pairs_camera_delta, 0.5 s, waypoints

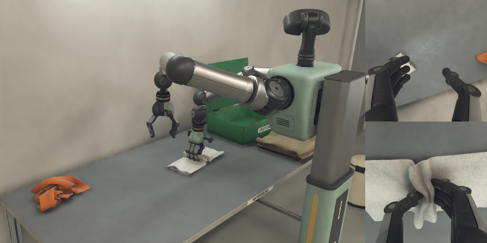R 71 181 1847, -4 95 32, -60 23 -76, 16, tips 0 -13 141, 23 18 145, 0 20 146, -23 20 145. L -85 50 1544, -3 94 33, -96 6 -27, 69, tips 0 44 145, 23 -42 146, 0 -42 147, -23 -42 147. Base. Camera 814, 2 -94 -34

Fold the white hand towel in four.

R: position x=+2 y=+2 z=+3 rotation rx=+0.1 ry=+0.2 rz=-0.4 grip=-16 thumb thumb_x=+0 thumb_y=+8 thumb_z=-3 index index_x=+0 index_y=-6 index_z=+0 middle middle_x=+0 middle_y=-8 middle_z=-2 ring ring_x=+0 ring_y=-7 ring_z=-1 | L: position x=-1 y=+0 z=+1 grip=+1 thumb thumb_x=+0 thumb_y=+0 thumb_z=+0 index index_x=+0 index_y=+0 index_z=+0 middle middle_x=+0 middle_y=+0 middle_z=+0 ring ring_x=+0 ring_y=+0 ring_z=+0 | base forward=+0 left=+0 turn_left=+0.0
